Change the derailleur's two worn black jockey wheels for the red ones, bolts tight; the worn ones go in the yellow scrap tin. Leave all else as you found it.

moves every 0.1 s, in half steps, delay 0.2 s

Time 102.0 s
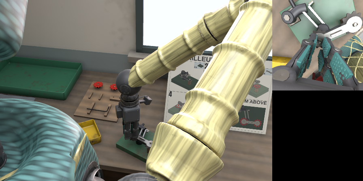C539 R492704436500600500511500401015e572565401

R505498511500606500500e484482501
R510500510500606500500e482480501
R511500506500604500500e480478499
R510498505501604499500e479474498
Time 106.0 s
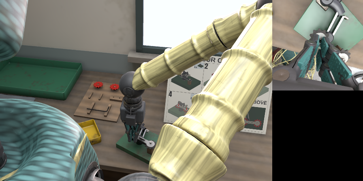C539 R494704433500600500598500481007e579569398

R500500500500500500510
R500500500500500500507
hold
hold
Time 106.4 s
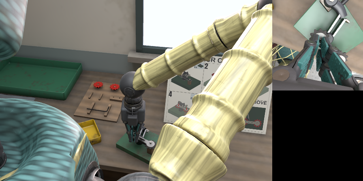C539 R495704433500600500600500492010e579569398

hold
R497492500500502500500
R499482499500504500503
R500480500500516500500
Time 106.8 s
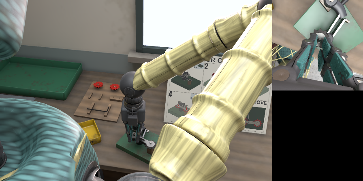C539 R495704433500600500600500492014e579569398

R501482501500536500500e502488490
R504486499500560500500e502488490
R510488496500580500500e502486487
R513490496499590499500e500484489
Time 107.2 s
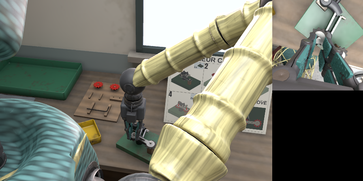C539 R495700433500600500597500478017e580566396

R514494498499594499500e499486490
R514500498501596499500e497486491
R514502498501596499500e499488493
R514502498500594500500
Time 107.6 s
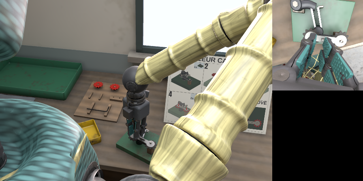C539 R498699432500600500563500422017e580563393

R516504496500594500500
R513510496500592500500e493490498
R509512497499586499500e493496504
R506514500499568499500e491498508
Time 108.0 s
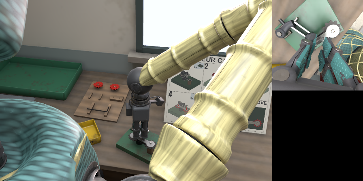C539 R501699432500600500504500400017e579560392

R503512500500544500500
R500514500500524500500
R500518500500508500483
R500514500
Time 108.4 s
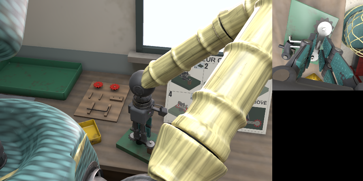C539 R503702431500600500446500416017e578559393

hold
hold
hold
hold
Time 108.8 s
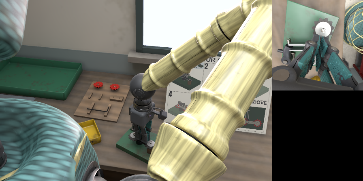C539 R503705431500600500443500418004e577560394

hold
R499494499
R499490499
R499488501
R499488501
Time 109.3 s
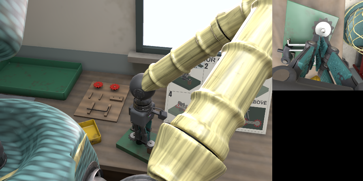C539 R503705431500600500443500418004e577560394

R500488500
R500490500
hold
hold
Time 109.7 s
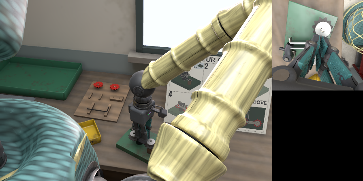C539 R503703431500600500443500418004e577559393

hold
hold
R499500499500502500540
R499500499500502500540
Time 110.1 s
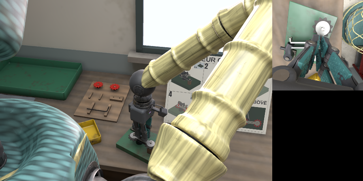C539 R503702431500600500443500418005e577558392

R500500500501500499540
R500498500501500499531
R497498500500500500500
Re507508499
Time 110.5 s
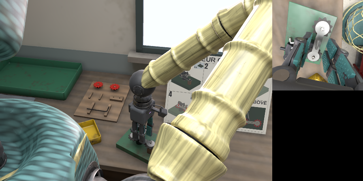C539 R503702431500600500443500418034e577558393

R500500500
hold
hold
hold
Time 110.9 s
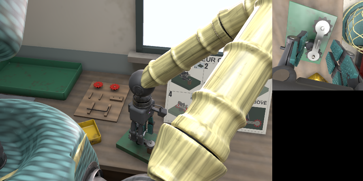C539 R502702431500600500443500418052e578559392

R500504500500500500465
R500506500
R499508501
R497510500
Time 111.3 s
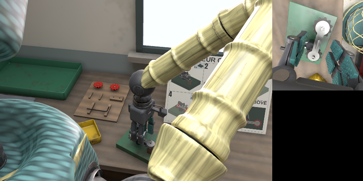C539 R503702431500600500443500418051e578559392

R499510499
R500508500500498500500
R500506500
R499504501
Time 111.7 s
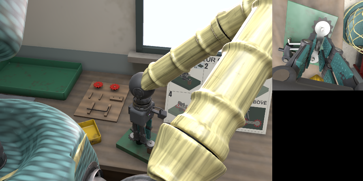C539 R502704431500600500443500418017e577560394

hold
R499500499
R499500499500500500491
R500500500500500500483
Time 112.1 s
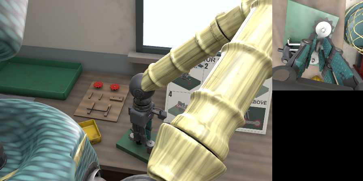C539 R502705432500600500444500417017e576560394

hold
hold
hold
hold
R499500499
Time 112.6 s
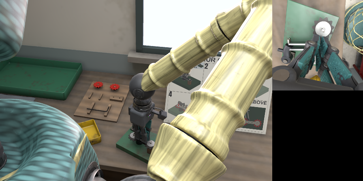C539 R502705431500600500444500417004e577560394

R499494499
R500490500
R500488500
R499488501
R499484501
R499482501
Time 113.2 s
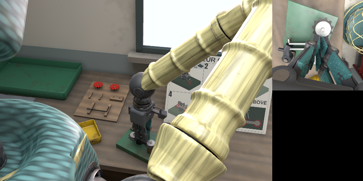C539 R502704431500600500444500417004e577560394

hold
hold
hold
hold
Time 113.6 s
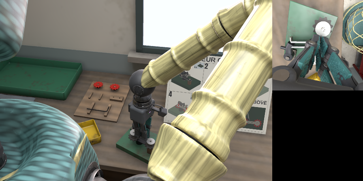C539 R502701432500600500444500417004e577558392

hold
R499484499
R496470504e507488485
R487460518500498500500e503488489
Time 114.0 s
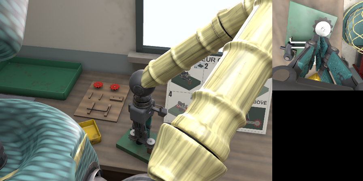C539 R502702431500600500444500417004e577558392

R478456535500494500500e489486500
R460460565500492500500e468492522
R444470589499490499500e455508545
R434484602499488499500e445520561
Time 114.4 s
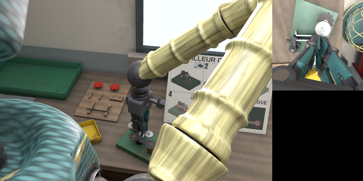C539 R500693435500600500445500416004e577555390

R432494606501486501500e439526563
R432500606503486500500e437532565
R432506606503486500500
R431512607503484500500
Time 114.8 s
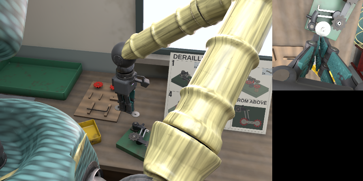C539 R486689457500600499453499412004e565559403

R432514609503484500500e433552560
R433516607503484500500
R434518604503486503500
R435520603504488502500
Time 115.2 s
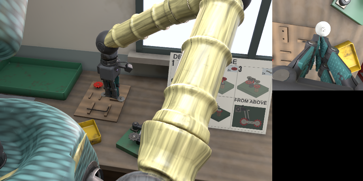C539 R471691480501600499464499407004e549569417

R438524597503488500500e425562546
R445526585503490500500e432562539
R456528572503492500500e440554530
R470530550504494499500e454544521
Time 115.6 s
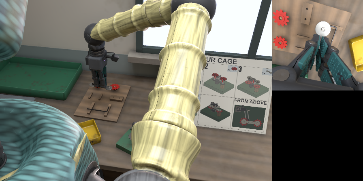C539 R459694500500600499472499404004e533582429

R481534529
R491530514503498500500
R500522506
R503512500
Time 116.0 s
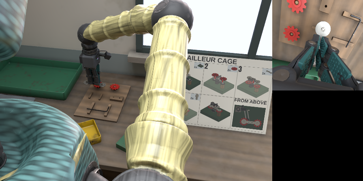C539 R449702514500600499478499403004e522593434

R501504499
hold
hold
R499512499
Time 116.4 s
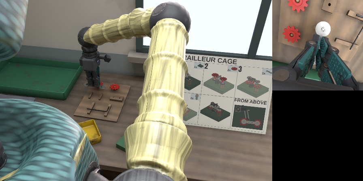C539 R449705515500600500478500402004e521595434

R499526499500502497500
R499538499500502494500
R497540497499502493500
R499538496e486526508
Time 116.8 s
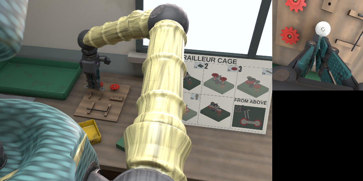C539 R449709515502600500477500403004e520596435

R501534499499500496500e490528507
R500526500
R499516499501500499512
R499508499
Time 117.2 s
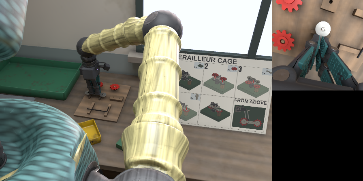C539 R449716514505600499477500403004e516602436

R500502500500500500500
hold
R500500500
R501490499
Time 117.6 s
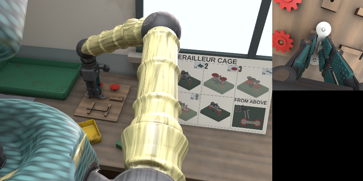C539 R449718515505600499477500403018e515603437

R501478499500500500540
R500468497500496500540
R503462494501492501534
R513454482501482501500
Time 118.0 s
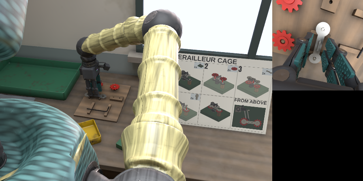C539 R449716514505600499477500403030e516601436

R525450462504472502500e554452482
R541448442506462503500e581442470
R553452425506450503500e596436459
R556458419507444502500e600446455
